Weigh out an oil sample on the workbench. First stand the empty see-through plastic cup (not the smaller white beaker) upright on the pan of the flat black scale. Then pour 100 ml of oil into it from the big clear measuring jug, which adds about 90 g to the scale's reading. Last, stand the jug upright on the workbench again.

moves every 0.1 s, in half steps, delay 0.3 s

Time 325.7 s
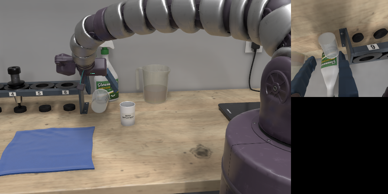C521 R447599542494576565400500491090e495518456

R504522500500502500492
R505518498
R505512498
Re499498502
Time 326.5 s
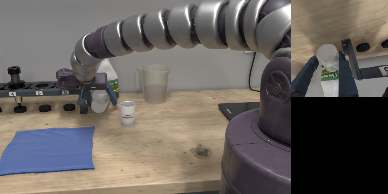C521 R448611542495575566400500492082e494528457

hold
hold
hold
R503496497500500500493
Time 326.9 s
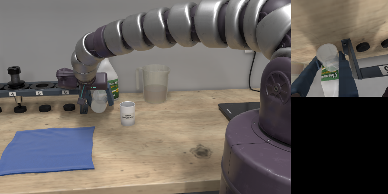C521 R448611542495575565400499492066e495528457

R503496497500500500504
hold
hold
hold
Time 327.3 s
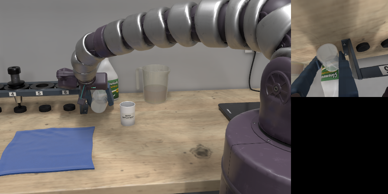C521 R448611542495575565400500492066e495527457

hold
hold
hold
R503494499
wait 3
R503482497
R506464496
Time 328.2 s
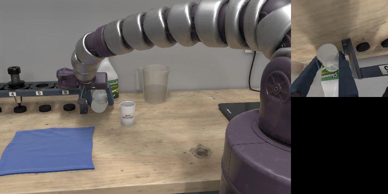C521 R448611542495576565400500492066e495527457

R510438491
R515420489
R526412489498500499500e517420490
R541426484498498499500
R550436481498498499500
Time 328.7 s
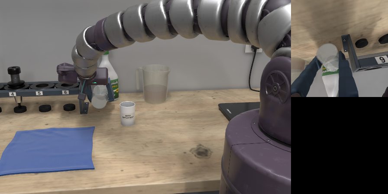C521 R449602541494574566400499492066e496514455

R567460477496498499500
R579484473494498498500
R588494473e524462471
R591498471497498497500e527476465
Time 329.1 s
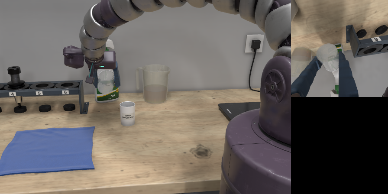C521 R457588539492574567401499490066e500500451

R595504471497496497500e521482468
R597504472497498497500e514478475
R595504471
R598506470499500497500
